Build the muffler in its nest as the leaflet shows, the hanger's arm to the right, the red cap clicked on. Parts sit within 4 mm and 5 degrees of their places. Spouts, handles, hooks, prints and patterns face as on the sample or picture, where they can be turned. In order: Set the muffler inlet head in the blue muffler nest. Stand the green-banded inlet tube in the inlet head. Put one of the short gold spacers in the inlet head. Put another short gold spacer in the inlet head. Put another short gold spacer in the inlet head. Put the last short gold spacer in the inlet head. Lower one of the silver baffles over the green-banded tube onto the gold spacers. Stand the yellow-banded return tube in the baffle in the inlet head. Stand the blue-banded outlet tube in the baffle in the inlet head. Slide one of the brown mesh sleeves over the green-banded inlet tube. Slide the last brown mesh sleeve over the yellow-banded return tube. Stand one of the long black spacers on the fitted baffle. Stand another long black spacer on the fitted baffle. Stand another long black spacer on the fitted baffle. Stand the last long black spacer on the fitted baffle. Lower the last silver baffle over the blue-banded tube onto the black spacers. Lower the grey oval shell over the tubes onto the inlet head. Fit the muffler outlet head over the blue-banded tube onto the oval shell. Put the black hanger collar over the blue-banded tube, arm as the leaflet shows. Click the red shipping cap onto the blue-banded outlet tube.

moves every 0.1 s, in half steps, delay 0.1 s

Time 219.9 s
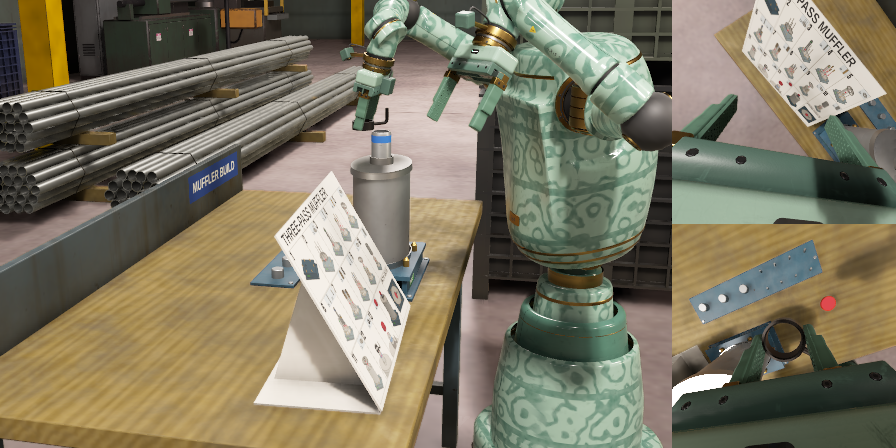C516 R511581716476597510535499594048e537522782 L543560588454585476455500589110e620558576

R516460397499452502500
R516470394498452499500
R516476394498454499500
R517482392499452502500
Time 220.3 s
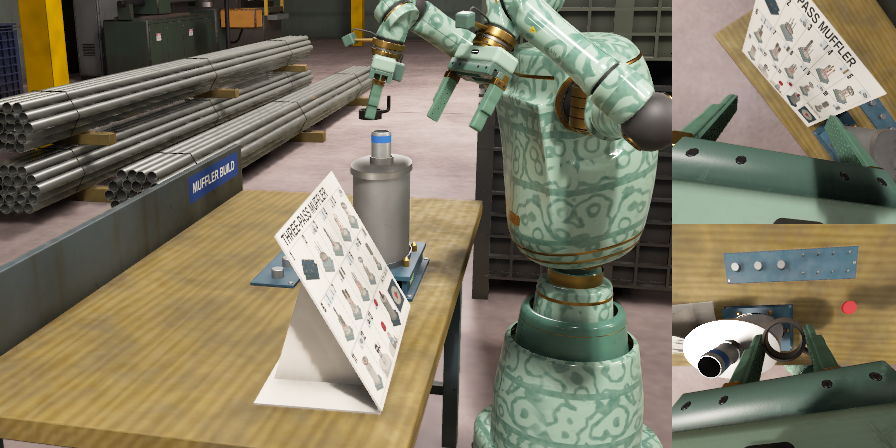C516 R514572694474597501500499600048e539519766 L543560588454585476455500589110e620558576

R517488392499450502500
R515496410497454501500
R510502435497462501500
R505504463497474501500
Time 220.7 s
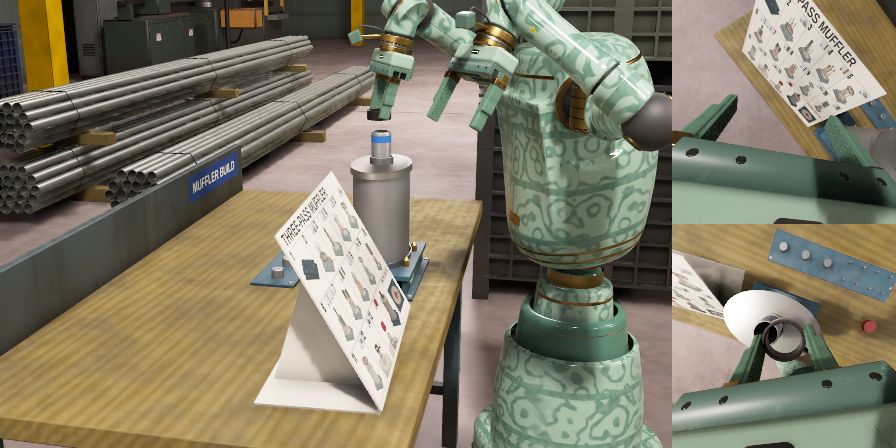C516 R518570672475597492465499594048e542520749 L543560588454585476455500589110e620558576

R501504487500488500500
hold
hold
hold
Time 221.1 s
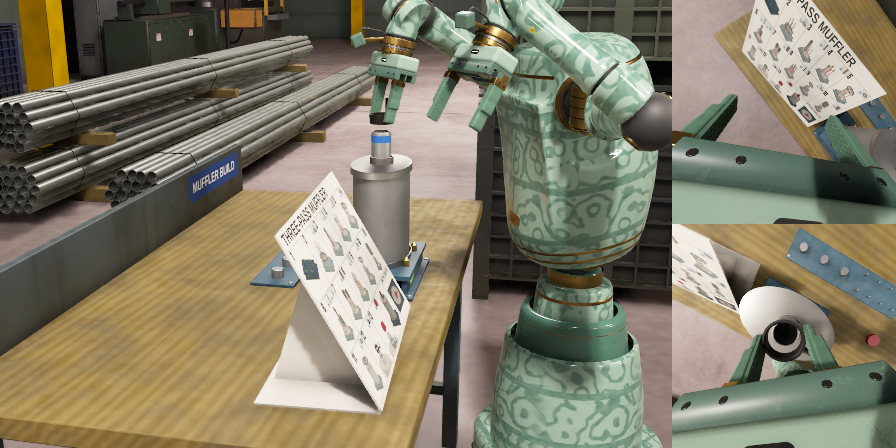C516 R518571667476597489454499589048e542522745 L543560588454585476455500589110e620558576

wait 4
R501508503
R502518501
R500524500
R500524500
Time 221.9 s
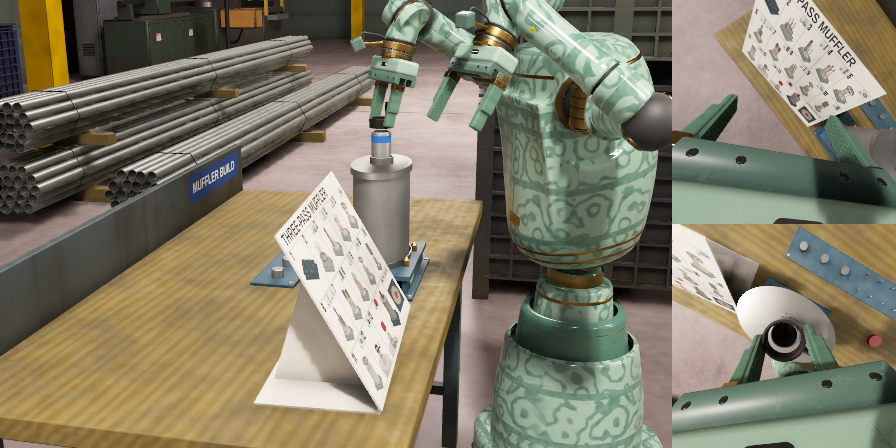C516 R518573668476597489454499589048e541523746 L543560588454585476455500589110e620558576

R502528501
R502532501
R503542502
R502546501
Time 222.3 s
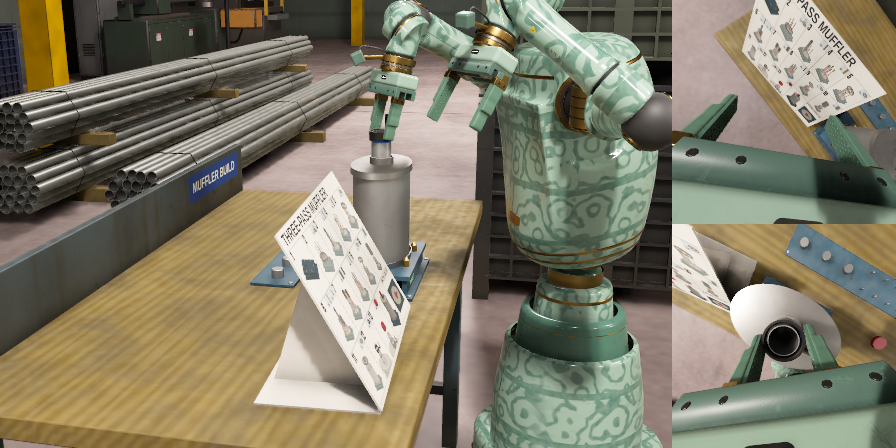C516 R518580668476597489454499589048e539526746 L543560588454585476455500589110e620558576

R502536501
R502524501
R503510502
R502502501
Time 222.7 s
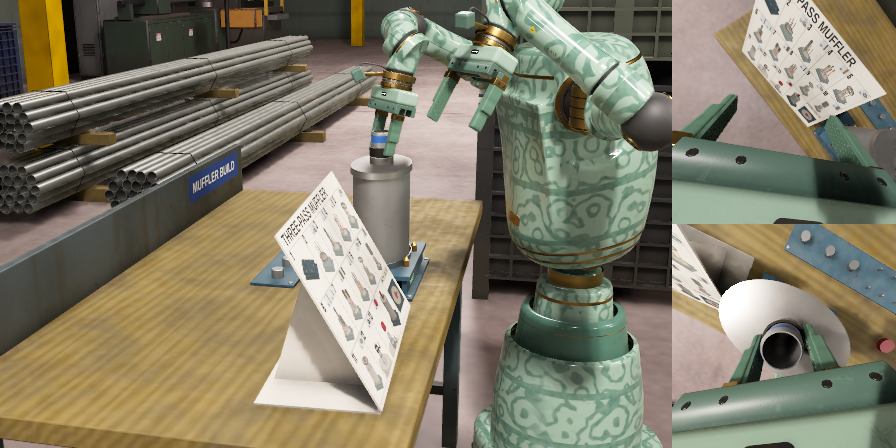C516 R518588668476597489454499589048e537530746 L543560588454585476455500589110e620558576

hold
hold
R500500500500498500522
hold
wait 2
